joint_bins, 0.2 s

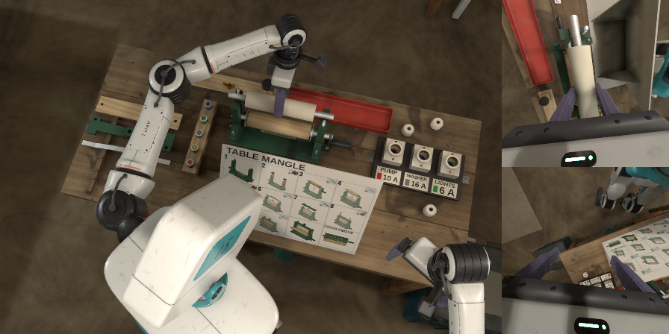R joints 128 60 -97 103 -65 111 -133, 394 -309 1150, 0 0 -100, 0 100 0, 128. L joints 98 30 -91 58 -72 104 -30, 539 221 1010, -24 -14 -96, -83 -48 28, 48. Torso joints 367. Base. Camera 94 -146 2214, 21 24 -95, 70 -71 -3

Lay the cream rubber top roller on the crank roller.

128 128 128 128 128 128 128 255 127 128 128 129 128 127 128 75 128 128 128 128
